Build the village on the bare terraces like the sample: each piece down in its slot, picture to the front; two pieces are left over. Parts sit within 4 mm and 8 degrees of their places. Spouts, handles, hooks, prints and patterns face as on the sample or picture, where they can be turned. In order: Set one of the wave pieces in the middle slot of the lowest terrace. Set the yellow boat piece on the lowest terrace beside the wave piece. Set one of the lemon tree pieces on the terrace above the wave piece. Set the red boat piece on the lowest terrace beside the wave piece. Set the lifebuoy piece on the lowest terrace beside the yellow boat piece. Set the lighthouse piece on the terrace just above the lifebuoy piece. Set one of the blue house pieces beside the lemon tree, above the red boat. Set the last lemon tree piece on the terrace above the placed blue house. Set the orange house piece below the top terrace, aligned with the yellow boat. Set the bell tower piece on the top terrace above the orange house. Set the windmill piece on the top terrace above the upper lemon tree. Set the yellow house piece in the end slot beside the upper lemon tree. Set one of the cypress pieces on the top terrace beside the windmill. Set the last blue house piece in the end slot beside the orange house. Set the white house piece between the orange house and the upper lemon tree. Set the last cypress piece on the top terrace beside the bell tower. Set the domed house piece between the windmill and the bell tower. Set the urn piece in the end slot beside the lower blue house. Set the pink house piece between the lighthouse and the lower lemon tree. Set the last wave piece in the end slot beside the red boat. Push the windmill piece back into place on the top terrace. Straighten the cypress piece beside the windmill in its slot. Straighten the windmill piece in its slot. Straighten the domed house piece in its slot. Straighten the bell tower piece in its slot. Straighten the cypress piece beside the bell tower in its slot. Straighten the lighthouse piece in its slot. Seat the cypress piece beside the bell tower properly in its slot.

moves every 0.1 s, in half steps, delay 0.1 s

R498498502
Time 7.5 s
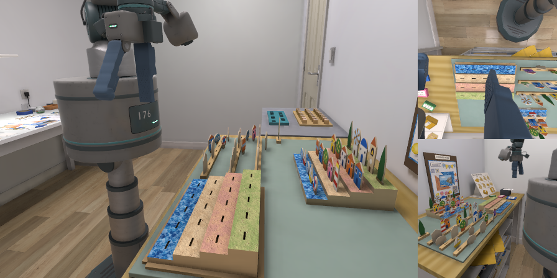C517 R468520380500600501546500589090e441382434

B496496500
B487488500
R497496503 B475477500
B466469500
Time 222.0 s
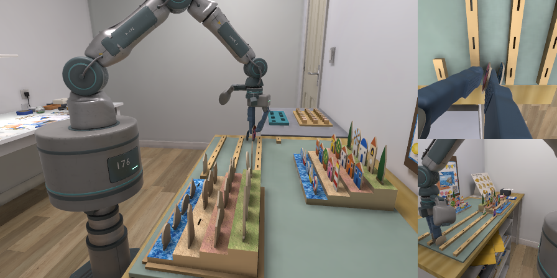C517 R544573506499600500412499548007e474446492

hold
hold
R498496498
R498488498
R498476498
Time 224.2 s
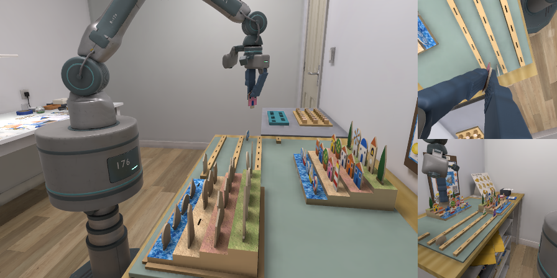C517 R538536489499600501442499582002e455427482

R460488390498546500500
R461490392498548500500
R461488392498550500500
R460488390498550500500
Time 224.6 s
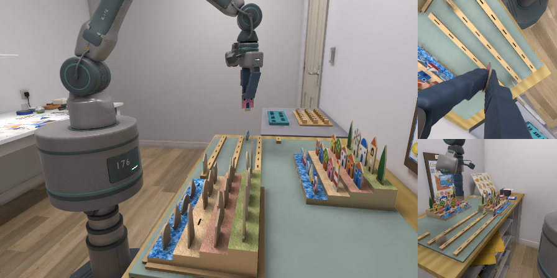C517 R531535467499600501472499596002e449423473

R460488390498550500500
R460488390498552500500
R461488392498554500500
R461488392500554500500
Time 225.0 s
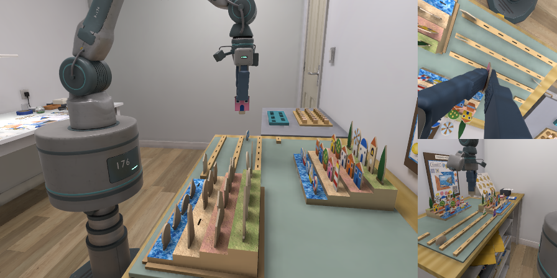C517 R524533445499600501509499600002e444421464

R461488392500552500500
R461488392498552500500
R461488392498552500500
R461488392498552500500
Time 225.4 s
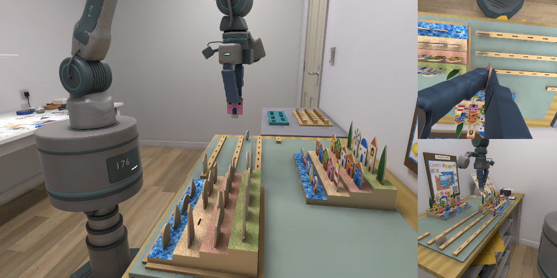C517 R516531422499600502545499589002e441421456

R461488392498552500500
R461490392498552502500
R461490394498550502500
R461490394498550500500
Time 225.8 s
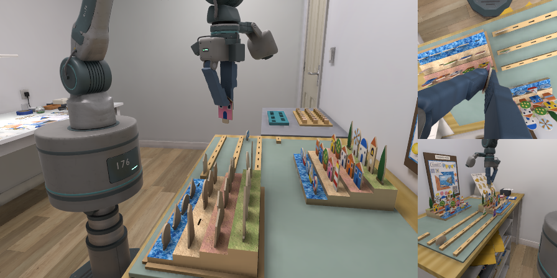C517 R509529400499600502575499566002e439422447

R459488394496548501500
R461488394496546501500
R463490395498546500500
R465508401498544500500
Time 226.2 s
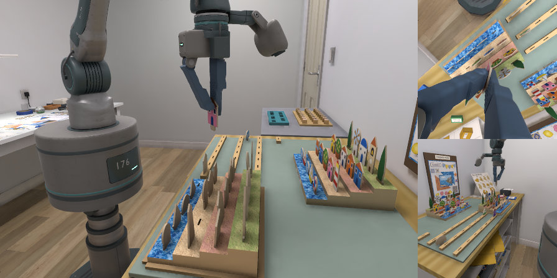C517 R501527378499600501593500537002e438426437

R467530413498542500500
R477566439498540500500
R486592464498538500500
R493610485498534500500
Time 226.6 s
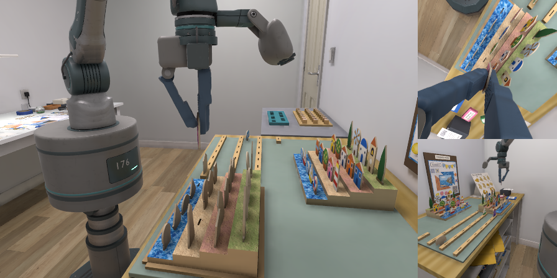C517 R495533360499600502600501507002e439432426

R497608495498532498500
R498596498498526498500
R498580502498520500500
R498558502498510500500
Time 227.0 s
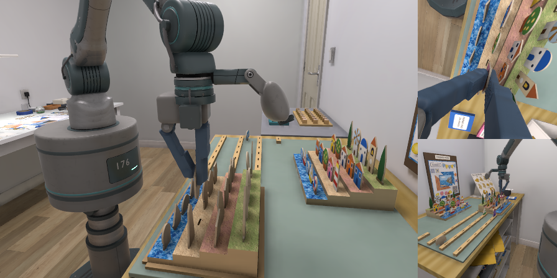C517 R494555357499600501599501484002e443440419

R499540504
R498518502
hold
R500496502
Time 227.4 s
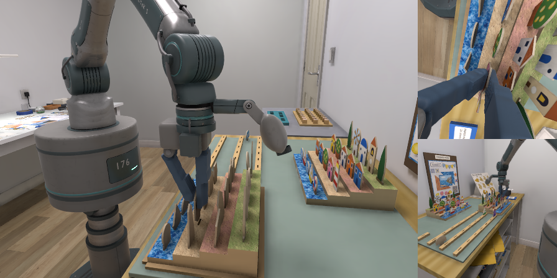C517 R494565357499600501598501480002e445444416

hold
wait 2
R499496504
R499496506
hold
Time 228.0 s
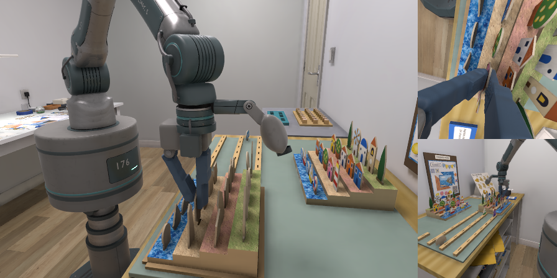C517 R494565357499600501598501480002e445444416

hold
hold
R501502504
R501508504
R500514502
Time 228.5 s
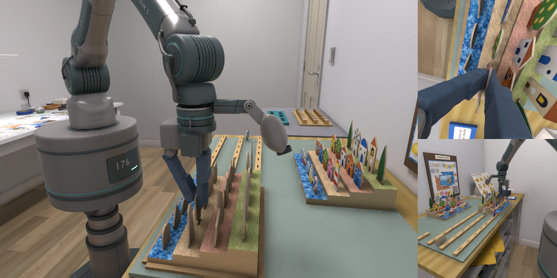C517 R494565358499600501598501480002e446444417

R498516502
R498514502
R498512502
R498508502
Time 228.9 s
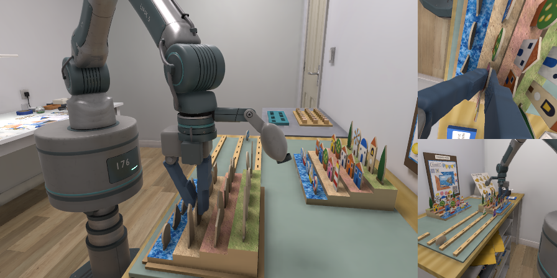C517 R494568358499600501598501480002e446446416

R498502502
hold
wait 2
R498500502500500500510
R498500502500500500508
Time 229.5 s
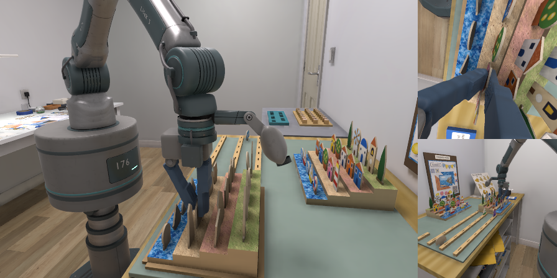C517 R494569358499600501598501480002e447446415

hold
hold
hold
hold
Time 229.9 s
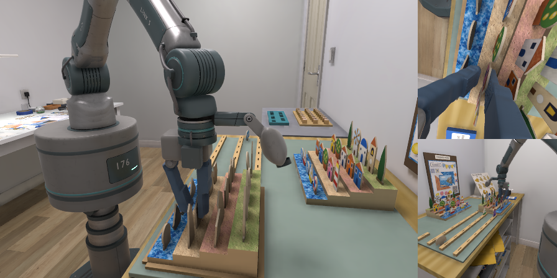C517 R494570358499600501598501480014e447447415

R502490502
R506478501
R507454503
R505426503
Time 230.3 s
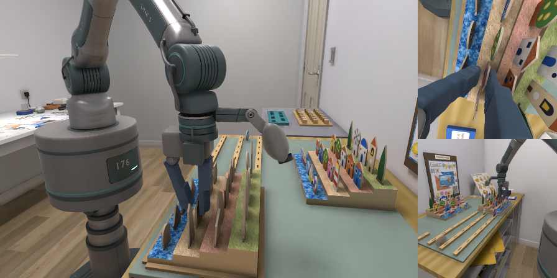C517 R495567358499600501598501480014e447446416

R507420521
R514436556500502500500
R525464589
R533482606500502500500
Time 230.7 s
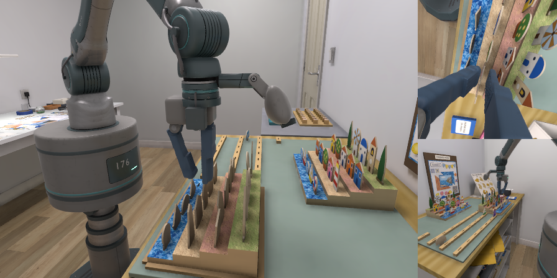C517 R497554364499600500598501479014e444439422

R532496610500504500500
R532502610
R532504610500504500500
R532506612
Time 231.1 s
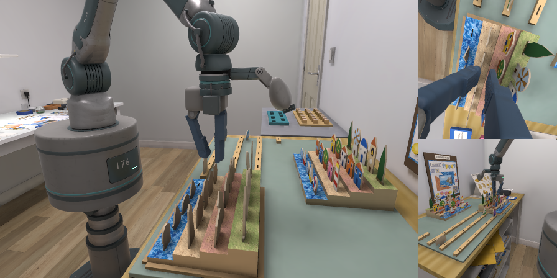C517 R503553383499600500597501477014e446432434

R532504612502504500500
R532504612502504500500
R532504610502504500500
R532504610502504500500
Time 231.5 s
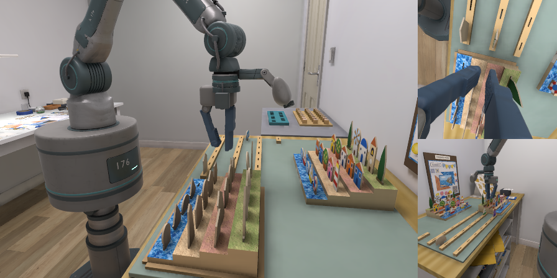C517 R510555409499600500597501474014e448429444

R532506610502506500500
R532504612
R530504610500504498500
R532504610500504498500
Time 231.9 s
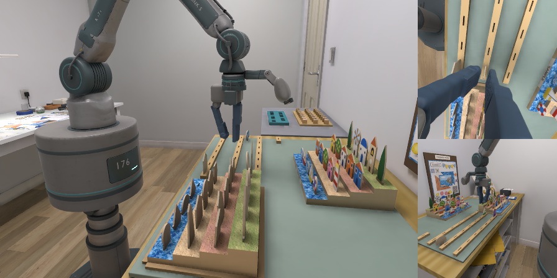C517 R517556431499600500596501471014e452428454

R530506610502504500500
R532506610502504500500
R531504608502506500500
R531504608
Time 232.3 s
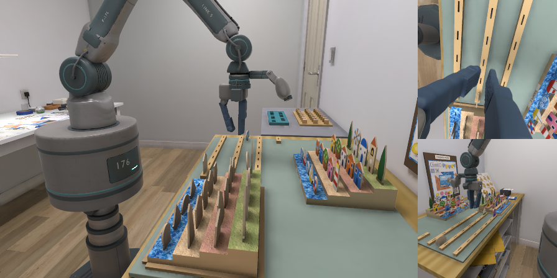C517 R523558453499600499595501468014e455428465

R529504608502504500500
R530506610502504500500
R530504610502504500500
R531504608
